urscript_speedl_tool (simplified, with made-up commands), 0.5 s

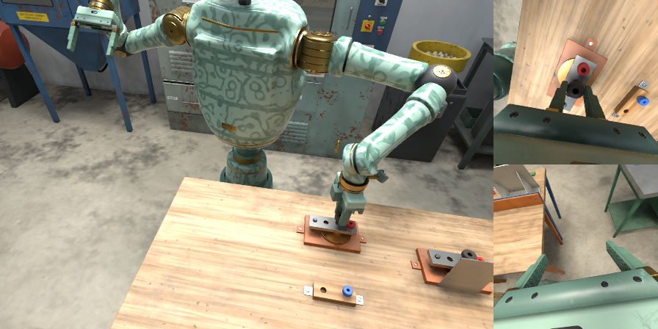R -460 341 907, -16 68 -72, -99 -8 14, 110. L 280 658 548, 0 100 0, 3 0 -100, 31. Base. Camera 750, 1 65 76, 100 -2 0

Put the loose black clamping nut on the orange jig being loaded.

right: speedl(in_tool([0.000, 0.000, 0.000, 0.00, 0.00, 0.00]), a=5)
right: rq_move(0)
left: speedl(in_tool([0.000, -0.002, 0.001, 0.00, 0.00, 0.00]), a=5)
left: rq_move(255)
set_base([0.000, 0.000, 0.000])
